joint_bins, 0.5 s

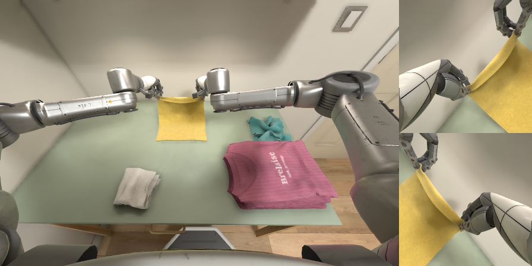R joints 80 42 -85 105 28 -62 79, 733 -13 916, 30 -1 -95, 90 35 27, 0, tips 18 46 134, 24 63 133, 9 61 138, -11 55 131. L joints 63 64 -70 111 32 -49 60, 734 215 914, 30 0 -95, -90 35 -28, 0, tips 19 -53 133, 25 -68 135, 5 -67 135, -11 -64 131. Torso joints 631. Base. Head 0 49. Camera 134 1 1327, 66 0 -76, 0 -100 0

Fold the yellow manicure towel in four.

119 115 126 94 120 149 121 0 128 128 128 128 128 128 128 128 128 128 128 128 126 111 121 94 122 147 123 0 128 128 128 128 128 128 128 128 128 128 128 128 128 128 128 128 128 128
